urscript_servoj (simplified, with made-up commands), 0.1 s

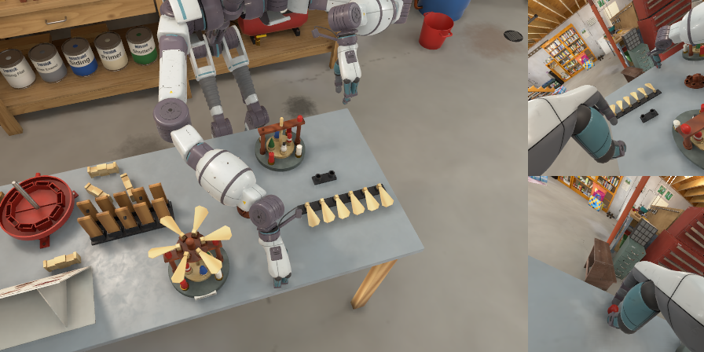R joints 118 25 -90 49 58 -56 50, 1079 -240 22, 5 0 -100, 96 -26 5, 7, tips 22 36 154, 24 73 156, 9 54 93. L joints 118 59 -59 127 69 -90 56, 657 197 273, 5 -2 -100, -99 13 -5, 22, tips 21 -28 153, 22 -87 155, 9 -54 93. Torso joints 325. Base. Camera 1475 -479 1299, -50 23 -83, 42 91 0
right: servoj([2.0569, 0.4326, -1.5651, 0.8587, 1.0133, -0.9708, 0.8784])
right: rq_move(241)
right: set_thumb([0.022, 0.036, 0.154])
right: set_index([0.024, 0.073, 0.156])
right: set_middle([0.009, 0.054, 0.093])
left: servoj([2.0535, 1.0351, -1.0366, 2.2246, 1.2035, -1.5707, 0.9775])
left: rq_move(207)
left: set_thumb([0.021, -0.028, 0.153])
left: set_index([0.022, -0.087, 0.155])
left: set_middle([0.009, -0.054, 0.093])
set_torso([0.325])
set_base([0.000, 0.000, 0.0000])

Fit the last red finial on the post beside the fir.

right: servoj([2.0875, 0.4694, -1.5814, 0.9450, 1.0100, -1.0069, 0.9215])
right: rq_move(255)
right: set_thumb([0.023, 0.045, 0.151])
right: set_index([0.025, 0.064, 0.152])
right: set_middle([0.009, 0.053, 0.089])
left: servoj([2.0561, 1.0358, -1.0346, 2.2269, 1.2058, -1.5729, 0.9786])
left: set_index([0.022, -0.088, 0.154])
left: set_middle([0.009, -0.054, 0.092])
set_torso([0.324])
set_base([0.000, 0.000, -0.0003])
